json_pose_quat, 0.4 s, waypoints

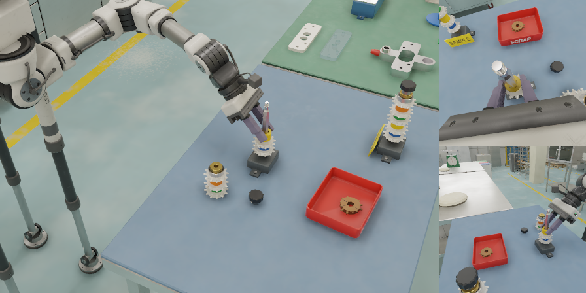R 811 215 103, 66 0 -76, 2 -100 1, 31. Camera 1188 -714 936, -36 66 -66, 88 47 0
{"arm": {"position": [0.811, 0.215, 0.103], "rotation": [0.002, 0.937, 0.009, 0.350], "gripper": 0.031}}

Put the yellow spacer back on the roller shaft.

{"arm": {"position": [0.812, 0.215, 0.096], "rotation": [0.001, 0.936, 0.010, 0.352], "gripper": 0.054}}
